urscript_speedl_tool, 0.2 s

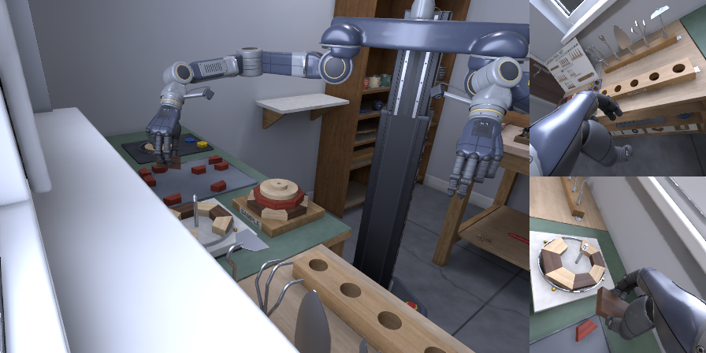R -251 367 898, -1 100 0, -19 0 -98, 33, tips 15 24 124, 24 72 125, 7 72 125, -10 42 57, -22 41 51. L 415 300 640, 0 100 0, 50 0 87, 52, tips 15 -14 124, 24 -80 125, 7 -80 125, -10 -40 66, -22 -39 60. Base. Camera 533, 2 42 91, 100 -4 0

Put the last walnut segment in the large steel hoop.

speedl(in_tool([0.160, 0.166, -0.007, 0.01, 0.00, -0.76]), a=5) # right
rq_move(205) # right
set_thumb([0.001, -0.005, 0.001]) # right
set_index([0.000, 0.000, 0.000]) # right
set_middle([0.000, 0.000, 0.000]) # right
set_ring([0.000, 0.005, -0.004]) # right
set_little([0.000, 0.000, 0.000]) # right
speedl(in_tool([0.000, 0.000, 0.000, 0.00, 0.00, 0.00]), a=5) # left
rq_move(118) # left
set_thumb([0.000, 0.000, 0.000]) # left
set_index([0.000, 0.000, 0.000]) # left
set_middle([0.000, 0.000, 0.000]) # left
set_ring([0.000, 0.000, 0.000]) # left
set_little([0.000, 0.000, 0.000]) # left
set_base([0.000, 0.000, 0.00])
